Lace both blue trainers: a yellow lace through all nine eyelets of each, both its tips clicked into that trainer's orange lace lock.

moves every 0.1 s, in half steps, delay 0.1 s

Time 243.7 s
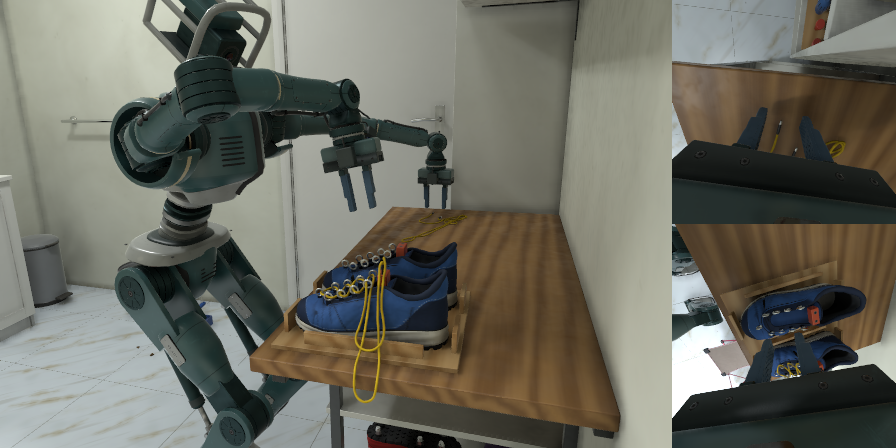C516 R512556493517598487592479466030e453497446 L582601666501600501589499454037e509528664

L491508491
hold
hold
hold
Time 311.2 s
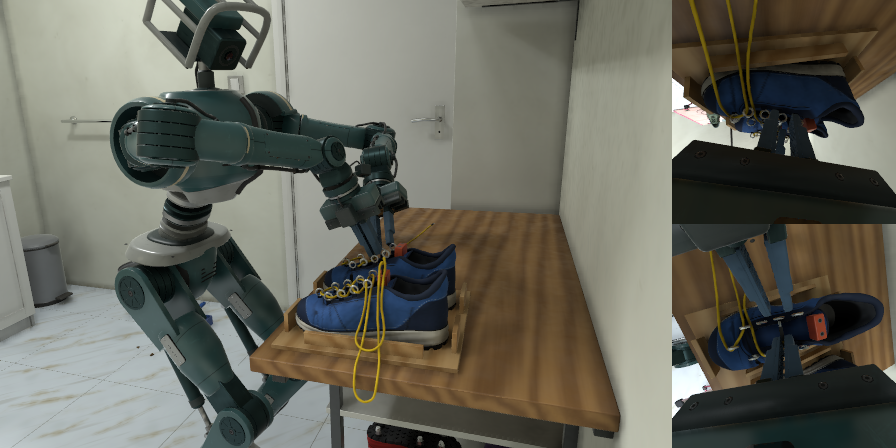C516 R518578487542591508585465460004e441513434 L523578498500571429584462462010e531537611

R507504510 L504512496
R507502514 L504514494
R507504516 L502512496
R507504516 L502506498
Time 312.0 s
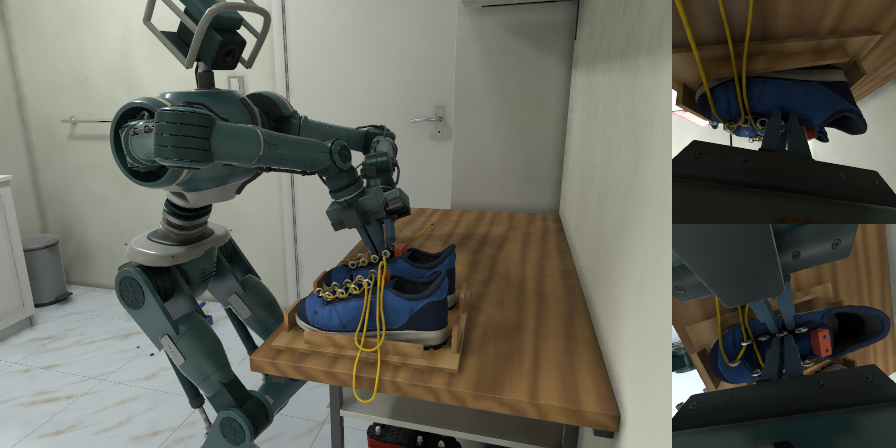C516 R521579491542591508585465460004e445513436 L524581497500571429584462462011e531538610

hold
L498500500500500500490
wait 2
L500502500
hold
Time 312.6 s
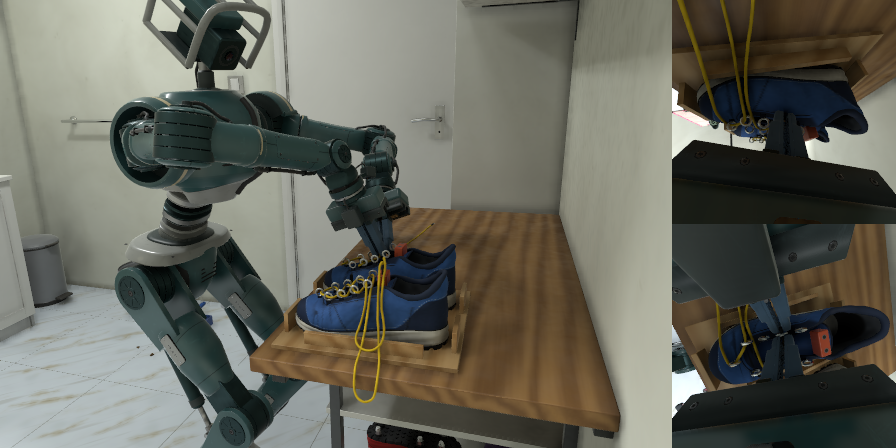C516 R521579491542590508584465460004e445513436 L524581497500571429584462462004e531538610

hold
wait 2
R500500500500500500510
R500500500500500500505
L502500502504502498500
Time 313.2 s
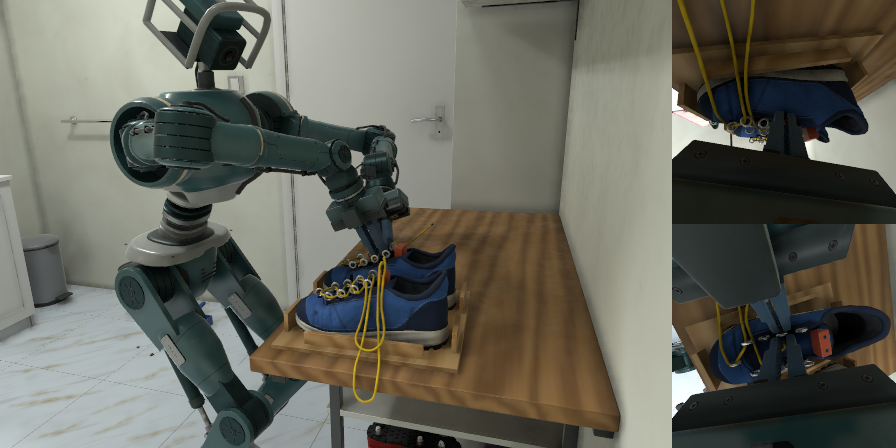C516 R521579491542591508584465460009e445513436 L524581497500571429584462462004e531538610

L505498508508506493500
R500500498502498498500 L509498511515512489500
R498498498504498498500 L513496515525518482500
R498498496506496498500 L515494515527520478500
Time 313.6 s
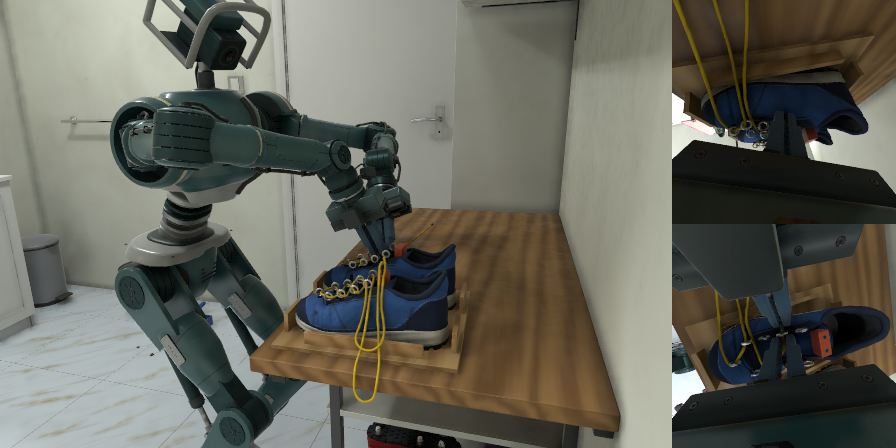C516 R521579491543590510584464460008e444514436 L526581499501578437578460451004e532534608

R498498496508496497500 L515492515523518478500
R498496498508498497500 L513494517515512487500
R496490500 L513494517
R494486500500500500500 L509494517500494502500
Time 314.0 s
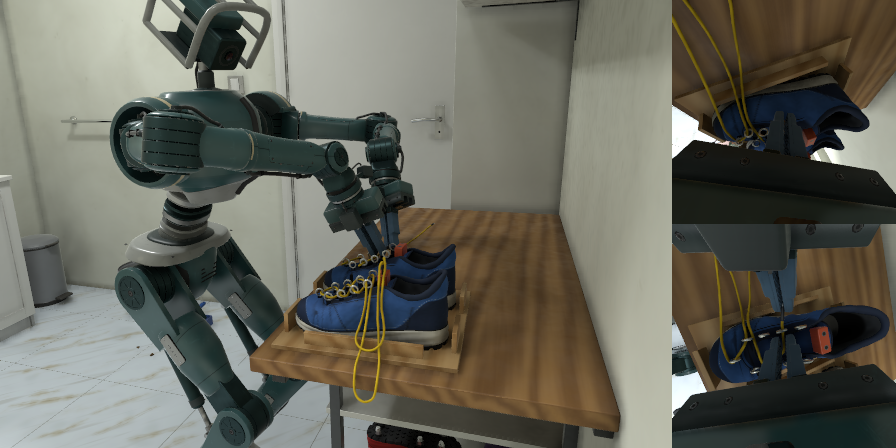C516 R520578491544589515585465460008e441515434 L529580503504584446568459440004e532529607

R492482501496500500500 L503492518494488506500
R492478501496502500500 L501490516492488507500
R492476501496502502500 L503488514
R500480496502502506500 L501488512502496502500
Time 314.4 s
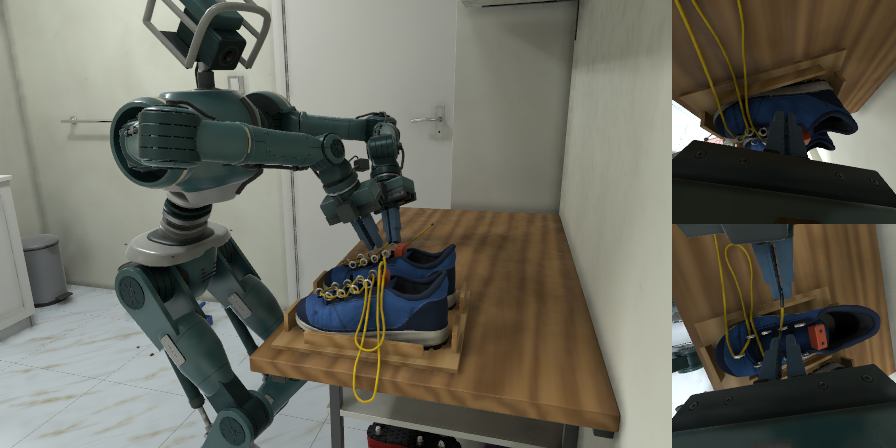C516 R518573491543589512584464460008e440512434 L529578506505582443574459446004e532529611

R511486485513500513500 L499492508508490505500
R524488474521498519500 L494496506513484509500
R532486470528496522500 L492496507515482511500
R532484470530496524500 L493496509515480513500
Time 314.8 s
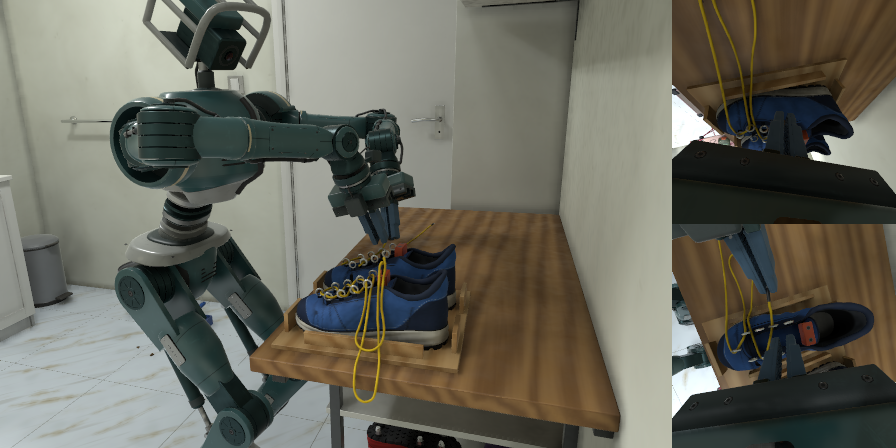C516 R522570486532591525588480457008e441513434 L529576508505587451581467451004e533527609

R532482472530498524500 L493496509515480513500
R527490478525498518500 L492496507513484509500
R521500490517498513500 L494496504509488507500
R514510501509498507500 L496498502
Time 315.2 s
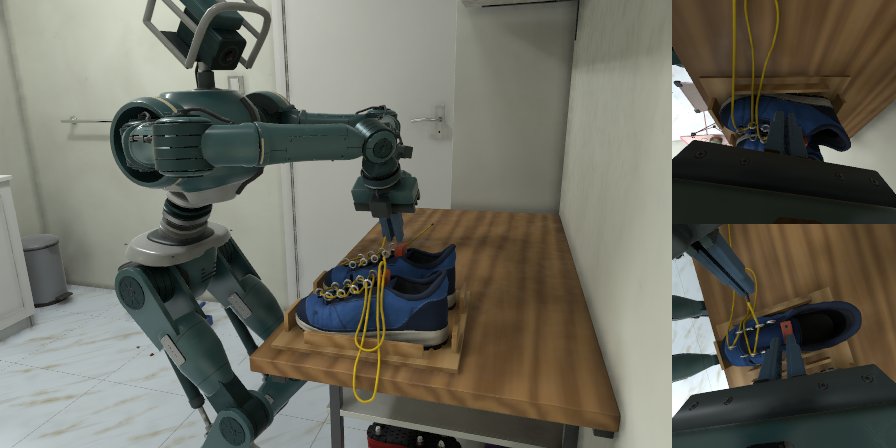C516 R528567482520588543590500457008e446517437 L527575509504591459588477459004e533525606

R511522511
R507526512 L500500500500500500500
R502522506
R500518502
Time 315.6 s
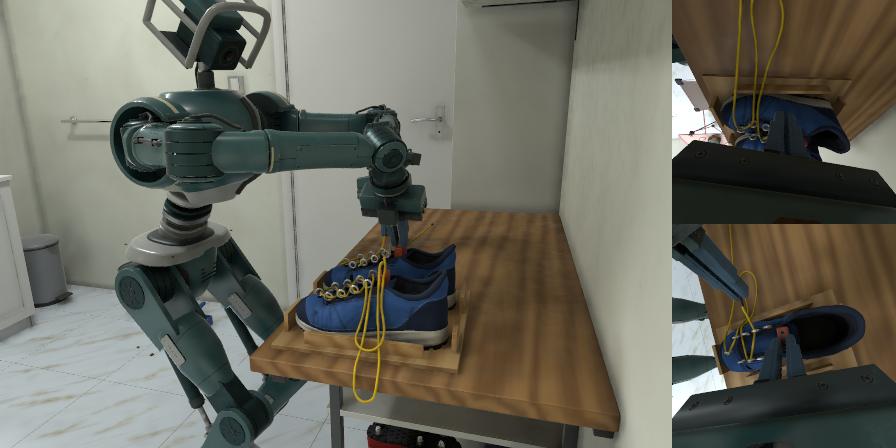C516 R530570483519588544591501458008e448519438 L527575509504591460589478460004e533525606

R498518502500500502500
hold
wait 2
L514494525
L528486550
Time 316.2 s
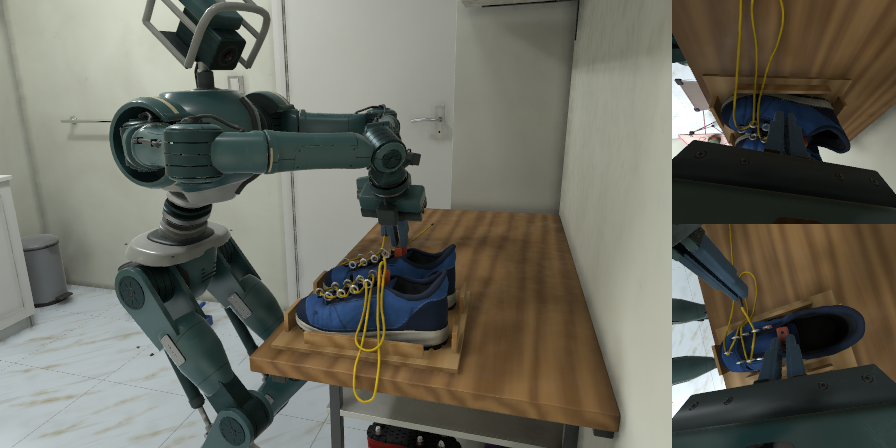C516 R530570483519588544591501458008e448519438 L527575510504591460589478459004e533525607

L541478569e497484570
Re502496502 L544476579
L544480585
L544484587500500502500
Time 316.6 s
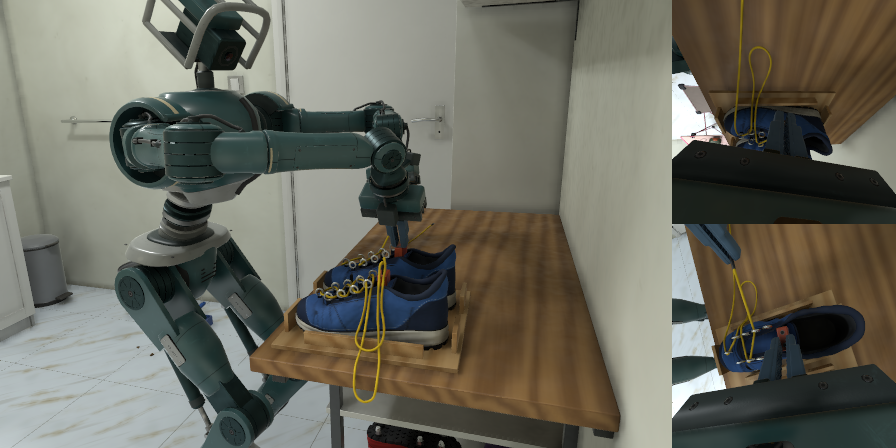C516 R530570483519588544591501458008e448518438 L534571522504591459589478460004e532522619

L542488589
L540490589498500502500
L540490589496500502500
L540492589
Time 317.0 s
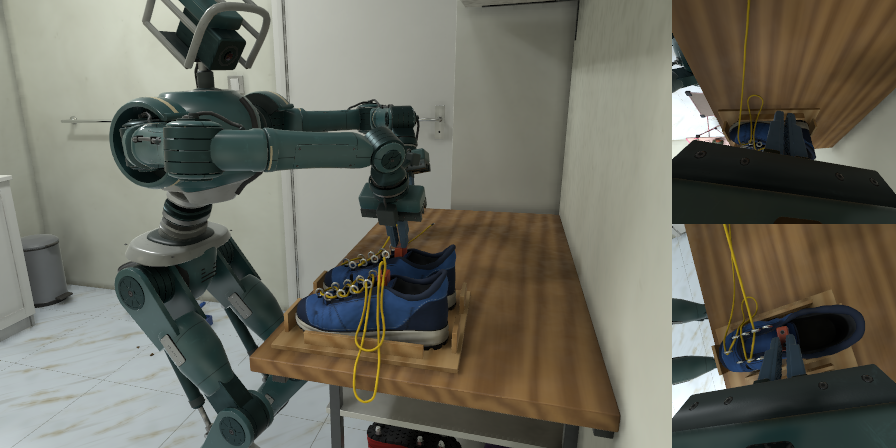C516 R529570483519588544591501458008e448518438 L543568541503591458589478460004e527523637

L542492587498502502500e465496567
L542492587498502502500e464494561
L542490589496500502500
L540490589
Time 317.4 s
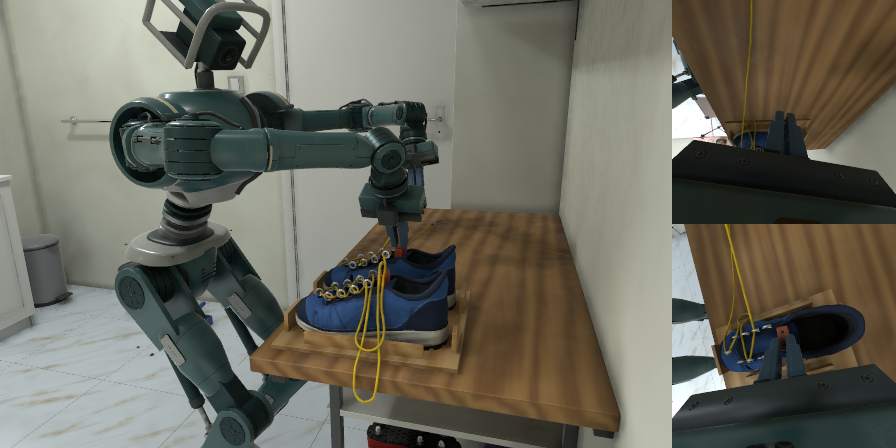C516 R529570483519588544591501458008e448518438 L551566559502590456589479460004e520523651

L540490589498500502500
L540492587
L540492589498502500500
L540490587496502500500
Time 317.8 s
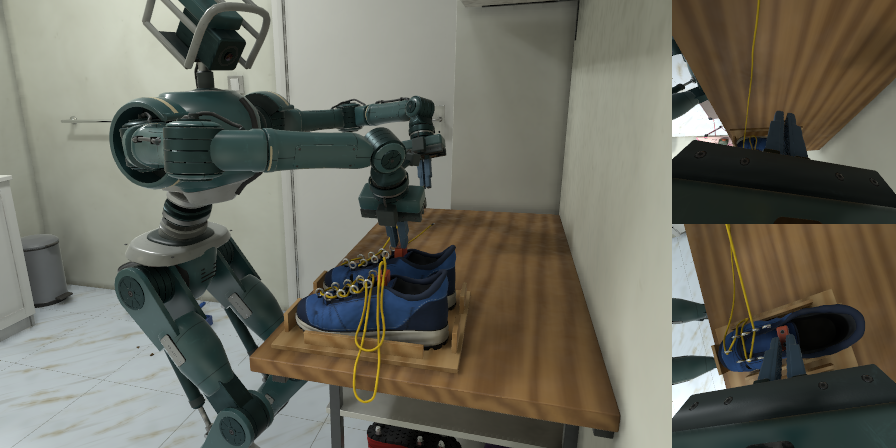C516 R529571483519588544591501457008e448518438 L561563580501589454589479460004e511523662

L540490587
L538492584498500502500
L531494564
L521496543
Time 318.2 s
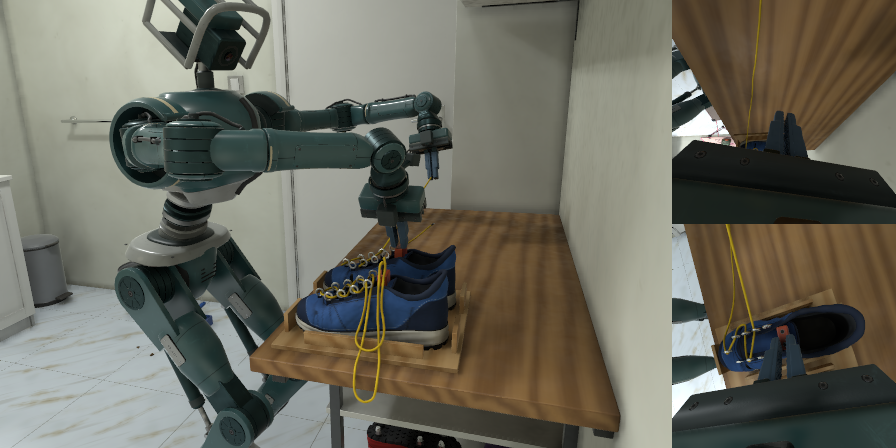C516 R529571483519588544590502457008e448518438 L568561596499588452589479460004e508523665

L511500519500500500500
L505502508
hold
hold
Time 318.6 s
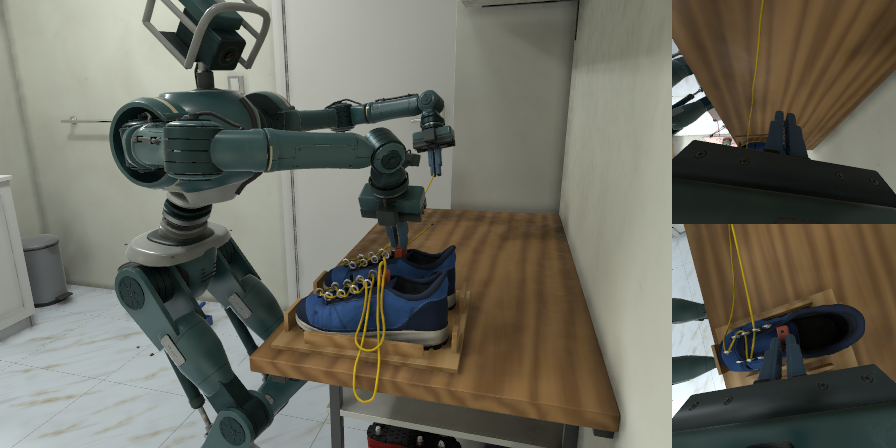C516 R529571483519588544590502457008e448518438 L570561602499588452589479460004e507523666

hold
hold
L502502498
hold
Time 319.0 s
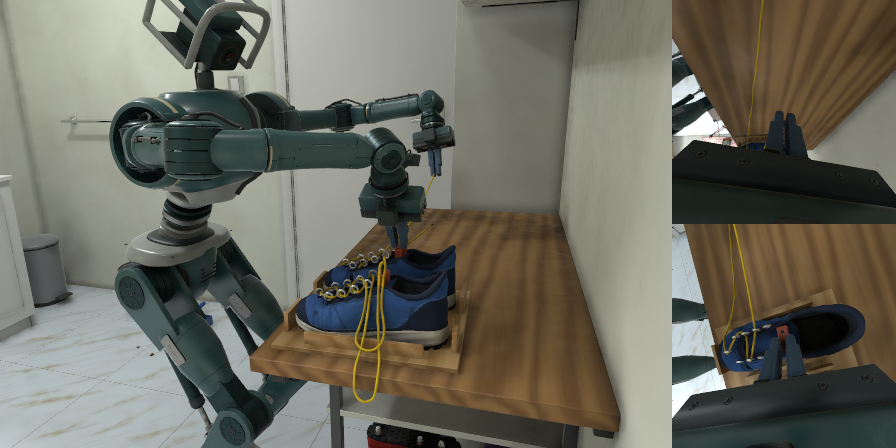C516 R529571483519588544590502457008e448518438 L570561602499588452589479460004e507523666

hold
L502502500
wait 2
L502502500
L504502502
L504500506
L505500510
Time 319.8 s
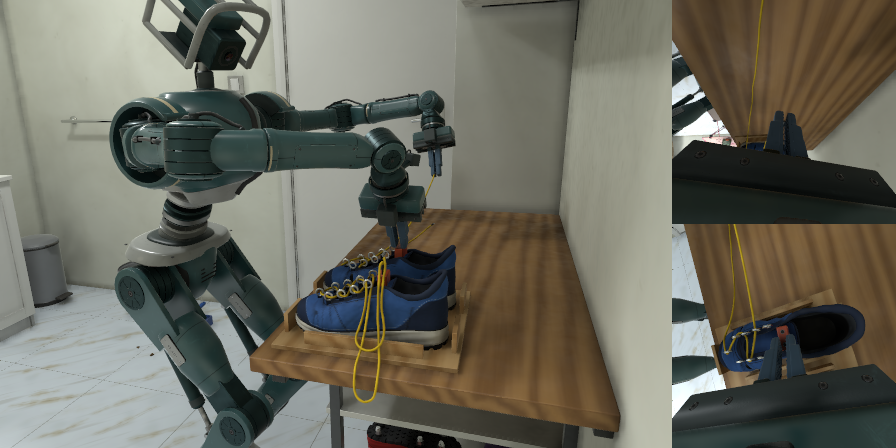C516 R529571483519588544590502457008e448518438 L571561602499588452589479460004e507523666

L507498512
L507498510
L507498510
L507500510
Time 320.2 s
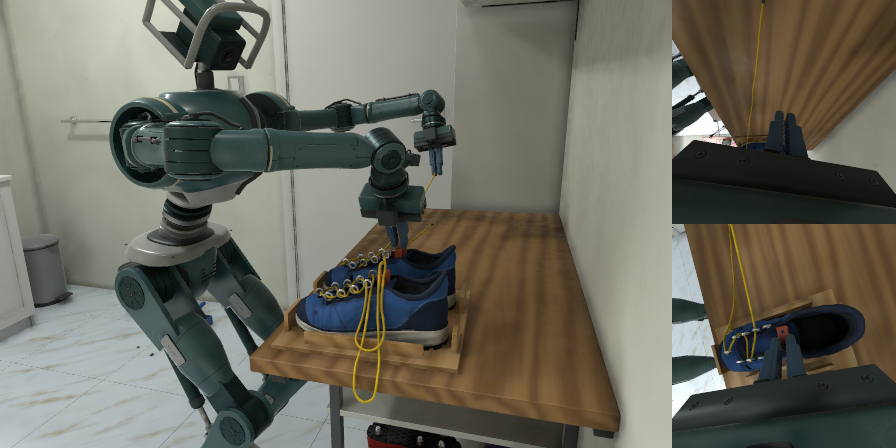C516 R529571483519588544590502457008e448518438 L571560604499588452589479460004e507523666

L507500512e500494502
L505500512e498494504
L505498512e500496502
L507500512e502500500
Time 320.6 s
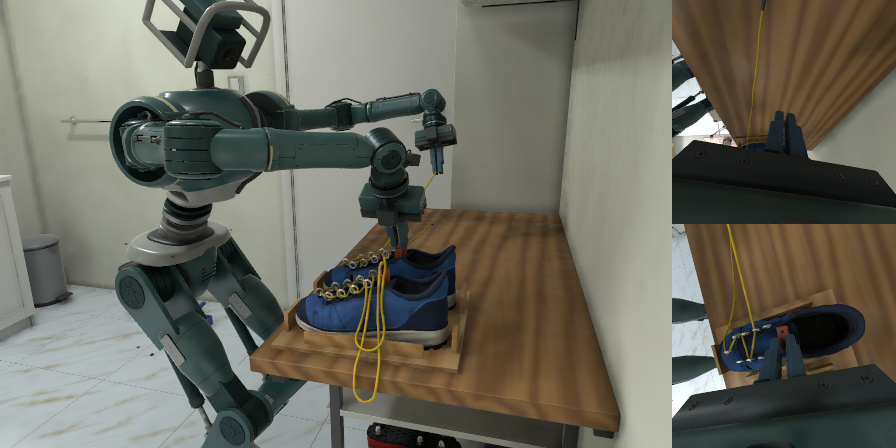C516 R529571483519588544590502457008e448518438 L572560607499588452589479460004e507522666

R502502500500500500500 L502502496
hold
hold
hold
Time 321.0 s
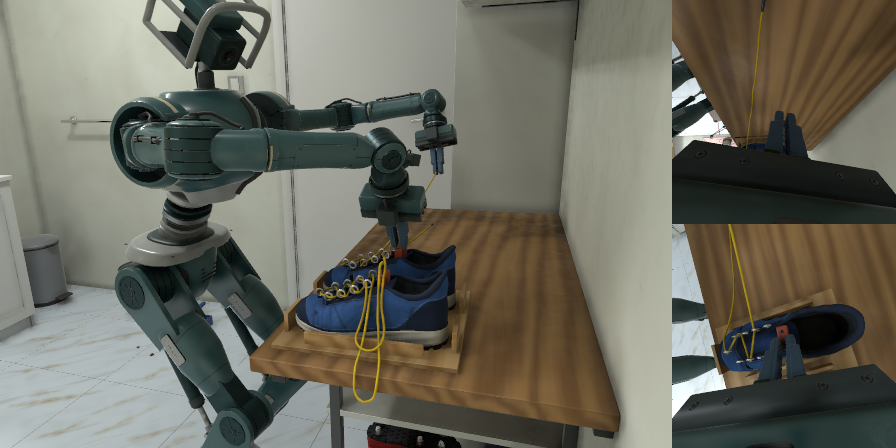C516 R530570483519588544591502458008e448518438 L573560607499588452589479460004e507522666

hold
hold
hold
L490502475496500498500
L478502445494502496500
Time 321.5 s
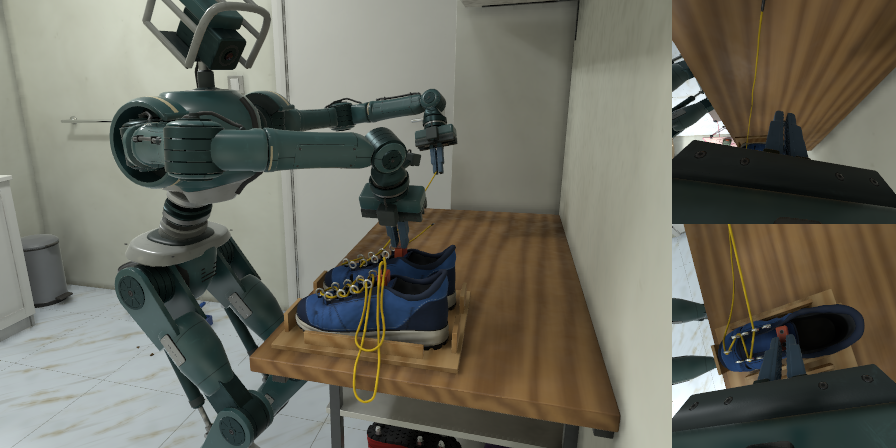C516 R530570483519588544590502457008e448518438 L573560606500588452589478460004e507522666

L468502418492502497500
R500498500 L463500402490502495500
R498482496 L458500395488504495500
R494464494498500500510 L456500393488504495500
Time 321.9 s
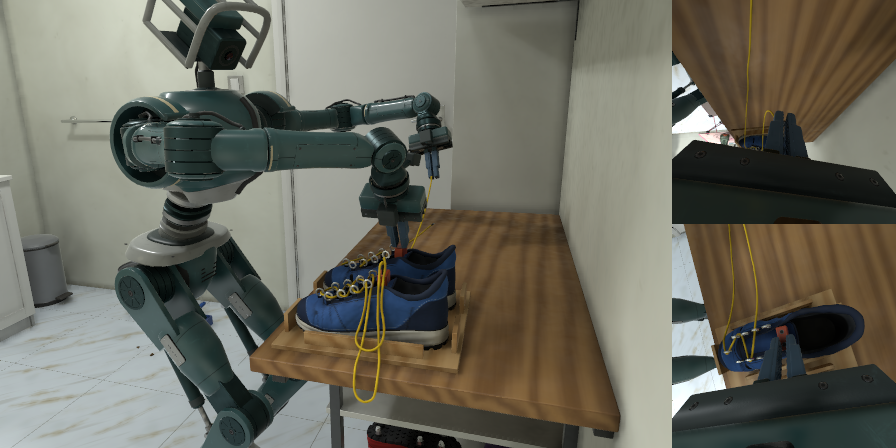C516 R530570483519588544591502458008e448518438 L565560589502584446588473460004e507523666

R490468501494504498500 L458500395487504493500e521502480
R489484509488506499500 L458502395489504493500e524500476
R487496517482508497500 L458502395490504495500e530502468
R486500523480508497500 L458502395488502495500e530506468
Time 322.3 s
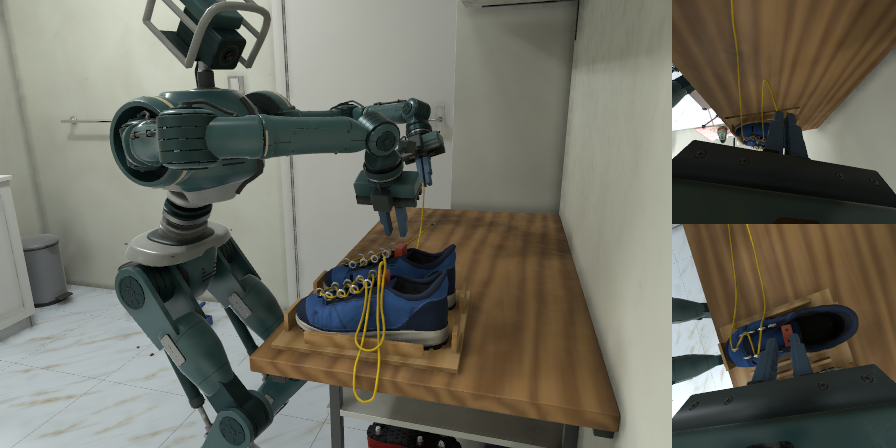C516 R527565484521590538589498455018e446514437 L556561566504580440585466460004e511524662

R484500525480508495500 L459506397487502493500
R484502523480508495500 L459508397487504493500
R487502521482508497500 L458510395485504493500
R492506523484506499500 L460512395485504493500
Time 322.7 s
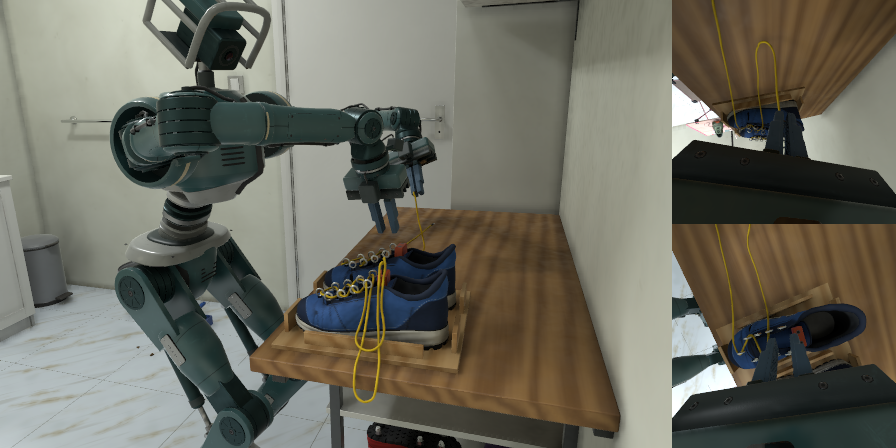C516 R524565489525594522586489450018e447508438 L547562544505574433582459461004e519526653

R500512522 L458512395487504493500
R505518520 L461512397487502491500e533512433
R505514512500500500500 L461514397485502491500e531512426
R500506506 L461514401487504493500e527518422
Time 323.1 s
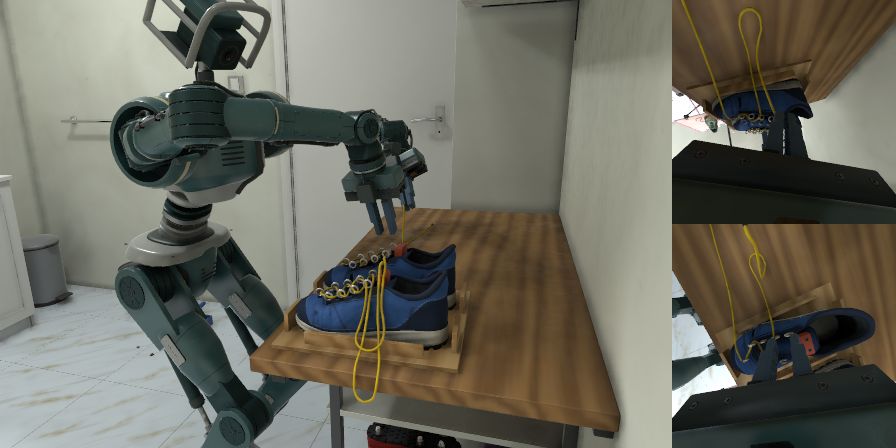C516 R524568493525595517585486449018e450506441 L539564522508566426579450464004e526529639

L464520414492502497500
R500500500 L471524430496500498500
L478526449
L485520465
